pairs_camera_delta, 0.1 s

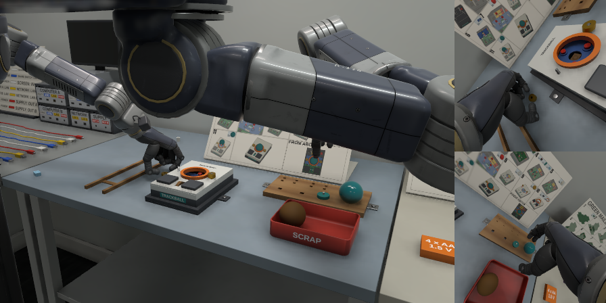R 193 -12 758, 0 95 32, 47 -28 84, 63, tips 15 8 124, 24 85 125, 7 86 126, -10 40 66, -21 40 59. L -169 60 993, 0 95 31, -80 19 -58, 16, tips 17 -25 107, 17 -68 108, 6 -43 73, -10 -41 63, -22 -40 57. Base. Camera 382, 0 -95 -32

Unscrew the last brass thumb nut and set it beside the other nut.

R: position x=+0 y=+0 z=+0 thumb thumb_x=+0 thumb_y=+0 thumb_z=+0 index index_x=+0 index_y=+0 index_z=+0 middle middle_x=+0 middle_y=+1 middle_z=+0 ring ring_x=+0 ring_y=+0 ring_z=+0 little little_x=+0 little_y=+0 little_z=-1 | L: position x=+1 y=-30 z=-10 rotation rx=+0.0 ry=+0.7 rz=+0.3 grip=+1 thumb thumb_x=+0 thumb_y=-1 thumb_z=+0 middle middle_x=+0 middle_y=+0 middle_z=+1 ring ring_x=+0 ring_y=+0 ring_z=+1 little little_x=+0 little_y=+0 little_z=+1 | base forward=+0 left=+0 turn_left=+0.0
